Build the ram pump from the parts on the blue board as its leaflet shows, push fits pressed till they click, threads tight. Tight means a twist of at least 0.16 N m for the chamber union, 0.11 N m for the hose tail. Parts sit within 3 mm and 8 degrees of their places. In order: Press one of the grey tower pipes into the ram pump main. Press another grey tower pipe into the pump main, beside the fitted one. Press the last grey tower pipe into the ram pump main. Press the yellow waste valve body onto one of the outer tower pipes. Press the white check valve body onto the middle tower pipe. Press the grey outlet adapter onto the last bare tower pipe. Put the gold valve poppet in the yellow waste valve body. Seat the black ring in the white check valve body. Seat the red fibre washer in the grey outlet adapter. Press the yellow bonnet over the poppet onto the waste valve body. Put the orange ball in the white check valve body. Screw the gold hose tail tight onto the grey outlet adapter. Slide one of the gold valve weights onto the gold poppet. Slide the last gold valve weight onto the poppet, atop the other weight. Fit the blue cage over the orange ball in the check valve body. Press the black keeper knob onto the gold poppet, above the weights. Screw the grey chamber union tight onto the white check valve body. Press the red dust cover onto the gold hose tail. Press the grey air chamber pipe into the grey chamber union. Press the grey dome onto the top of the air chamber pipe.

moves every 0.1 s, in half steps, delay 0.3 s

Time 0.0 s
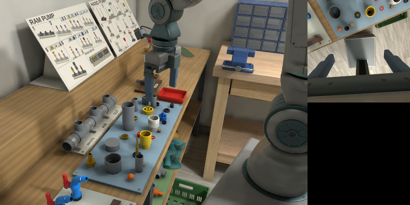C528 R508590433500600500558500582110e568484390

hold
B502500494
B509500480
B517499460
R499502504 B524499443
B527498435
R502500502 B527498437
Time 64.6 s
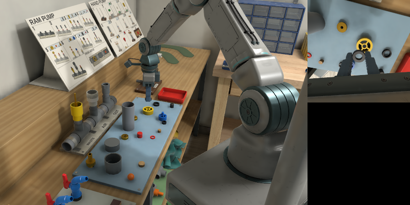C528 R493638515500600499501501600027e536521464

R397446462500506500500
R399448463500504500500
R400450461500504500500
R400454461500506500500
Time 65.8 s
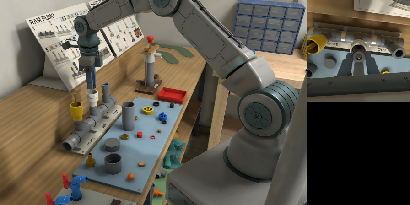C528 R443618495500600499509501600027e512527451

hold
R500510498
R500522498
R502526498
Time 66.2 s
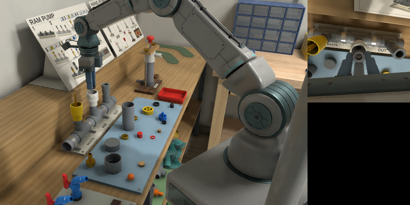C528 R443618495500600499509501600027e512527451

R502518500
R502512500
R500510500
R500508500
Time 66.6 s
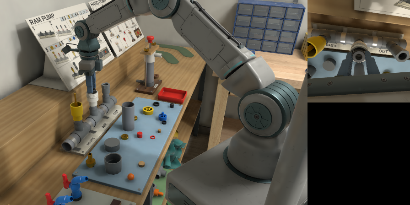C528 R443622495500600499509501600027e512528452

hold
hold
R500502500500500500514
hold
hold
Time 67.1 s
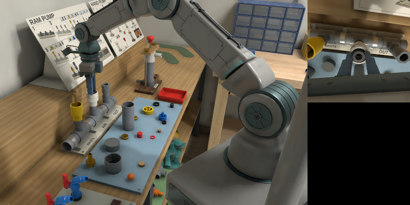C528 R443623495500600500509500600027e511529452

hold
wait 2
R509488496
R524474490
R554474482
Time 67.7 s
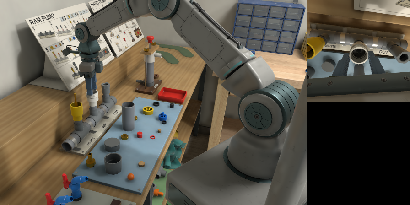C528 R443623495500600500509500600041e511529452

R581488471500500500497
R598504466
R601510462
R603516462
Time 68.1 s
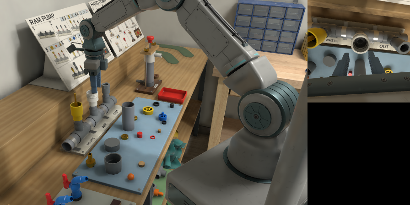C528 R453620492500600500509500600039e518519449

R601518462
R600520464
R600520464498498498497
R597530463
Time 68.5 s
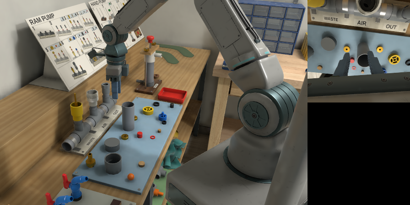C528 R473622484500600500510500600038e530508445

R592542467
R579562472
R563578477500500500500
R544592484
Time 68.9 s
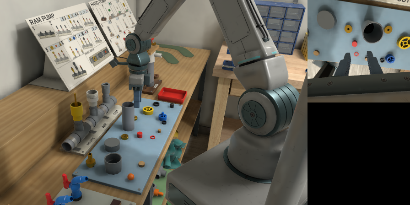C528 R493628477500600500509500600035e538502443

R526592491
R513578496
R505556497
R502528498
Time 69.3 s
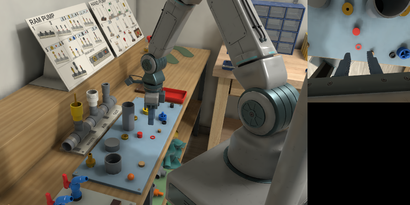C528 R503646474500600499509501600035e534508449

hold
hold
hold
hold
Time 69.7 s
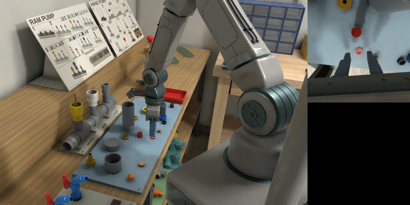C528 R504653474500600500509500600035e530513453

R500518500
R500534500
R500536500
R500524500
hold
R498504500
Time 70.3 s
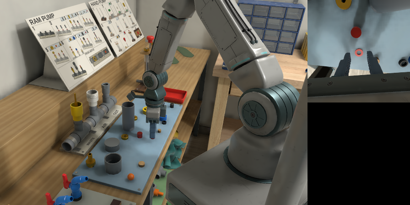C528 R504657474500600499509501600035e528517455

hold
hold
R500502500500500500465
hold
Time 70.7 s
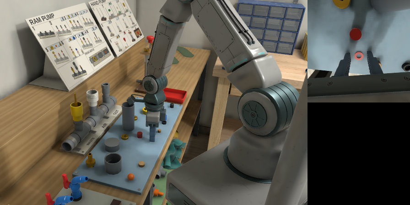C528 R504659474500600500509500600035e527517455

hold
R500504500500500500505
hold
hold
hold
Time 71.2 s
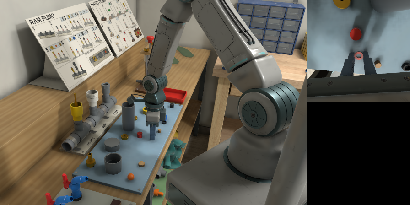C528 R504659474500600500509500600020e527517455

hold
R500498500500500500476
hold
hold
hold
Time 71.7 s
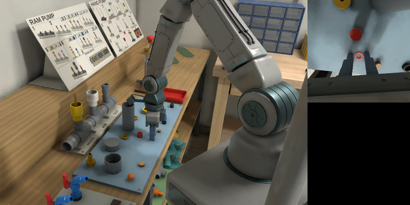C528 R504659474500600499509500600019e527517455

hold
hold
R502500500
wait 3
R500476502
R497448504
R492418509500502500500
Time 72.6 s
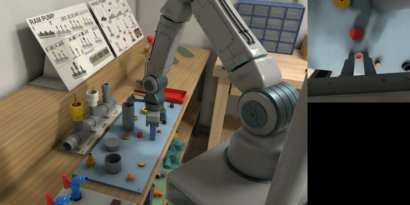C528 R504659474500600499509501600018e528517455

R483402517
R465400532500504500500
R453408546
R438428559500504500500
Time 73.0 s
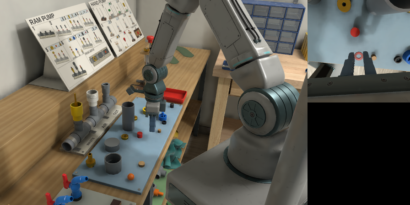C528 R502645475500600500509500600018e535508449

R427444572
R420460576500504500500
R418468580
R418474580500504500500
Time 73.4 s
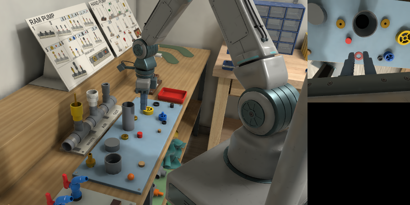C528 R490629487500600500512500599018e536506448

R418476580
R418476580500504500500
R418476580502504500500
R418482580
